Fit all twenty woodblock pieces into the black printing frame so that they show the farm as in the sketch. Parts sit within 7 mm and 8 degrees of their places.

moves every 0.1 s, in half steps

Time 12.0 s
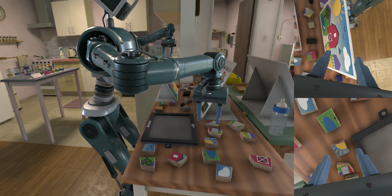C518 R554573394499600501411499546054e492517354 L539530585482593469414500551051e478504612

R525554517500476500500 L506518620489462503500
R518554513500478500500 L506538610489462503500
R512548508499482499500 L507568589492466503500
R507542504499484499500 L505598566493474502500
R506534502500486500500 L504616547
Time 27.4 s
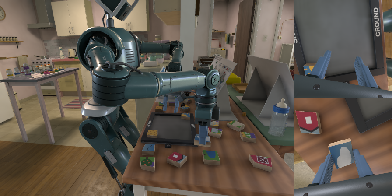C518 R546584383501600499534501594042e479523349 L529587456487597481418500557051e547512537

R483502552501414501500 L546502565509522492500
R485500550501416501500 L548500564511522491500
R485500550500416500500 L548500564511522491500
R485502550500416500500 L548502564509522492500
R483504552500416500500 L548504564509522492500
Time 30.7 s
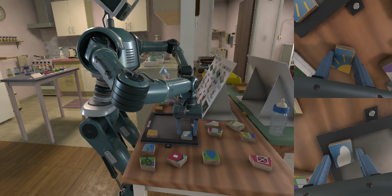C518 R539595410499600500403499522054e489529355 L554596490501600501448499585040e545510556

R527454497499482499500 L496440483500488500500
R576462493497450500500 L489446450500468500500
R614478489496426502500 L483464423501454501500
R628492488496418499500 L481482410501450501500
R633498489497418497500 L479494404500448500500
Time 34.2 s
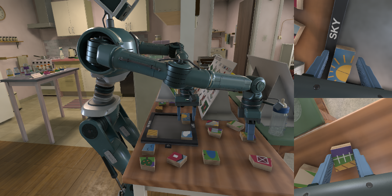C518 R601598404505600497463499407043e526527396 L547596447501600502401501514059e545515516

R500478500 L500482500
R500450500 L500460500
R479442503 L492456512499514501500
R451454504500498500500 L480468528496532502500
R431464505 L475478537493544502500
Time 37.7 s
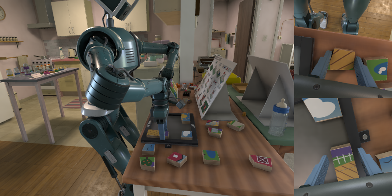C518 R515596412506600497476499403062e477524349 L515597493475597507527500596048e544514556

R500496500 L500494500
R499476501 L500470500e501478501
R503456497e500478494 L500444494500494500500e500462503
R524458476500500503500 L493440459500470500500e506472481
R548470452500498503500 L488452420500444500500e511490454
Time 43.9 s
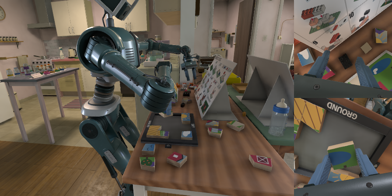C518 R520585448501600500464501593052e507538373 L583571560518595473416501446055e505507604

R474504557501558501500e533520553 L589512595497448497500e523496489
R475506555501556501500e536508553 L582534586498448496500e530500484
R479508551500552500500e536500550 L571564571498448496500
R481512542499546501500e527500542 L550582549497454497500
R485516532500542503500e512510532 L528578525498462496500
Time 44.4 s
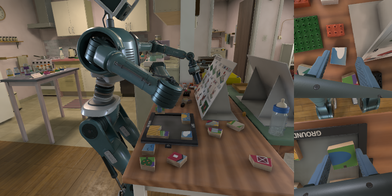C518 R514587461500600499510501599052e516541386 L600585579531593482448500414055e512509600

R490516520501530501500 L510556506500474497500
R495510509501514499500 L501530499
R500504503
R500502500500500500500 L500502497500500500500
hold
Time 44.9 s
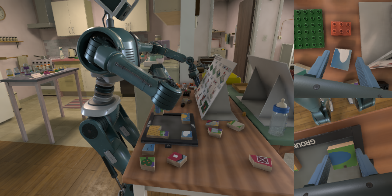C518 R513589463500600499520501598052e516543389 L601590580533593484456501410055e514511599

hold
L500500500
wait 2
R501516501 L497510503
R501532501 L496522504501502499500
R499532504 L497528503
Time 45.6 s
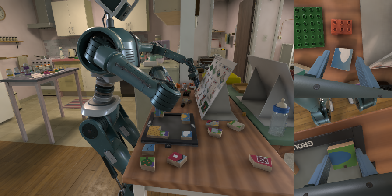C518 R513593463500600499520501598052e515544389 L600593580533593484455501411055e514512599

R496522507 L499528501
R496514504 L500522500
R499508501 L499514501
L500504500
hold
hold
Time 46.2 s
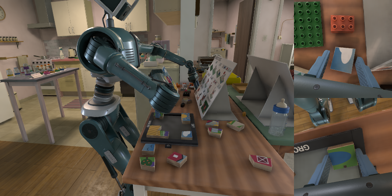C518 R513596464500600499520501598052e514546389 L600597580534593484455502411055e515514598

R500502500500500500510 L500500500501500501484
R500502500500500500507
hold
hold
R500486500 L500484500
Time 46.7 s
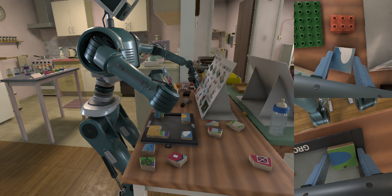C518 R513596464500600499520501598059e514546389 L600597580533593485455502411042e515514598

R500464500 L500454500
R506454490499492499500 L476438494500506500500
R517460472500480497500 L431442484500516500500
R526474453500470494500 L407462460500524500500
R529486443500466494500 L405480429499528501500
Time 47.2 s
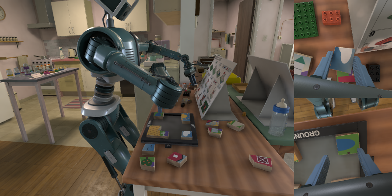C518 R515587460502600499511501599059e515540384 L591586578532593483448502415042e503509605

R531494442500466494500 L419494401499528501500
R529496440500466494500 L435502383499528501500
R522496439501468496500 L450502375499526501500
R518498438501468496500 L461502372500526500500e543498482
R516500437502466494500 L468500373500528500500e556496473
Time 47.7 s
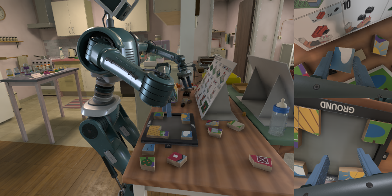C518 R522586442507600501476500597059e505531367 L572584545526593474427502432042e504509605

R512500436502466494500 L470500371499528501500e563502465
R505500435502466494500 L468500370499526501500e570502458
R498500436502466494500 L468500370500526500500
R494500438501466496500 L470500374500526500500
R488500438502466494500e424462459 L468500373499526499500
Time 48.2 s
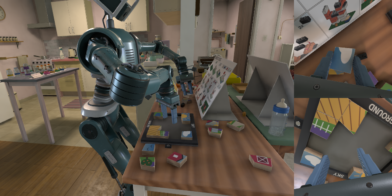C518 R523586426511599506450500587059e487524353 L565584514519593469413501450042e523510592

R482500439504466496500 L468500373499528499500
R477500439504466496500 L467498372499528501500
R471502442503466497500 L467500374499526501500
R467500447503466497500 L466500373500526500500e556510395
R463500448504466496500 L467498374499526499500e547506390
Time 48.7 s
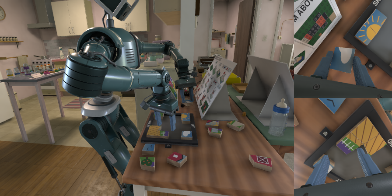C518 R517586410511599513425500567059e464514345 L556584480510593465404501473042e541513567

R459502450504466496500 L466498373499526499500e539506384
R456504453504466498500 L464500375499526501500e527510388
R455506457504466498500 L466500376499526501500e517512384
R457508461504468498500 L466500376499526499500
R460510467504472498500 L464502377499526499500
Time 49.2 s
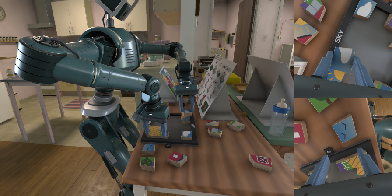C518 R505587396508597521407500538059e443506345 L547584442501593463400501500042e547515535

R467512474504476498500 L470510393500524500500
R476516482501480499500 L477520415499520501500
R485516490500486500500 L486522447497514500500
R493510496 L496514478
R499504499 L501506496
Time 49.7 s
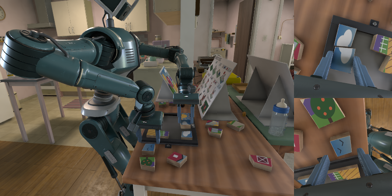C518 R499590392505597524403500523059e438503346 L541588423495593463401501516042e544520516

R500502500500500500500
hold
hold
hold
R500520500 L500518503501498499500
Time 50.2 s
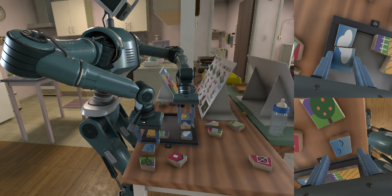C518 R499591392505597524403500523059e438503346 L541589423495593463401501516042e544520516

R499538499501500501500 L501534501
R499534499 L503532497500498500500
R500520500 L505522494
R499510501 L504514496
L501508499
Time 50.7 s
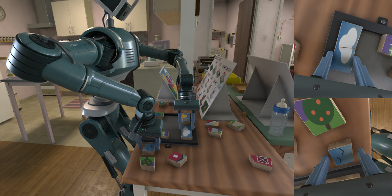C518 R498597392505597525403499523059e441505345 L542596422496593463401501515042e543524514

L500504500
hold
hold
R500500500500500500479 L501502501500500500515
hold
hold
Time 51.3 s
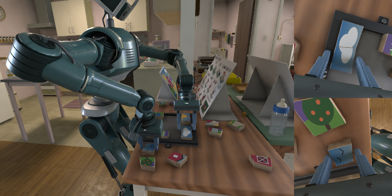C518 R498597392505597525403499523043e441505345 L542596422496593463401502515057e543524514

hold
hold
hold
R501484499 L500486500
R500454500 L500464500
R511440512 L493452526506498500500
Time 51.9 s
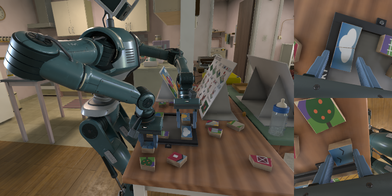C518 R498595392505597525403499523041e439503345 L542594422496593463401501515057e543522515

R533448532 L483456573517496499500
R554464551 L478472609524496497500
R563480561 L476490626527496497500e515456567
R566494564500502500500 L474500632527496497500e510462567
R569498564 L472502633528494498500e505466569
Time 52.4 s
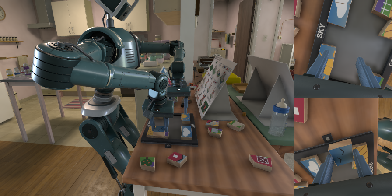C518 R510585403505597525403499523041e455511344 L537586446499598479401502511057e547511530

R568500565 L472504633528494498500e502468566
R568500565500502500500e603536519 L471504635528496498500
R568498565 L471502635527496500500
R569498564 L472500633527494500500
R565504563500502500500 L471504632528494501500
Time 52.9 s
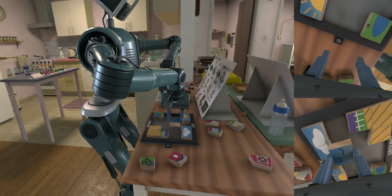C518 R531585423505597524403498525041e483519350 L529586485501600505400501506057e546504549

R560508559 L472506631530494500500
R552512549 L476514615525496499500e486490546
R540518536 L481524590521496500500
R524518521501502499500 L486524557516498500500
R510512509 L494516524
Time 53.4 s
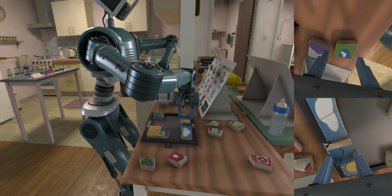C518 R543588434505597524403498526041e498525359 L523589510501597524400500502057e543503561

R501506501 L498508506
hold
L500500500
hold
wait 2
R500516500499498499500 L499518499
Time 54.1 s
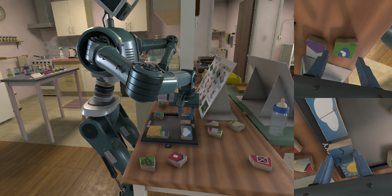C518 R543589435505597525404499526041e499525360 L523591512501597526400501502057e543503561

R501532501499496499500 L499534499
R503532500 L499534499500500503500
R504522498 L499522499
R503512500 L499510499500500500500
R501508501
